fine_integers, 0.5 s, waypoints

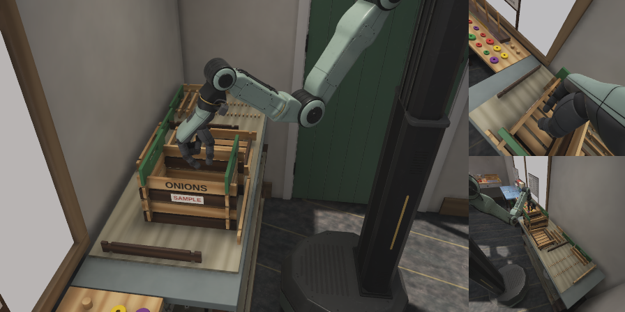R 562 345 251, -27 3 -96, 95 20 -26, 5, tips 19 39 149, 21 74 150, 8 52 90, -13 48 80. Base. Camera 352 1271 948, 10 -81 -58, -99 -12 -1
56164,34511,25082,-18446,-22431,2157,513,1949,3879,14866,2095,7362,15014,795,5242,8971,-1340,4828,7958,0,0,0

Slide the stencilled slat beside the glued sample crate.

51152,44170,18072,-21337,-23215,4318,532,1957,3907,14870,2073,7397,15016,793,5232,8970,-1341,4840,7931,-1,0,-2
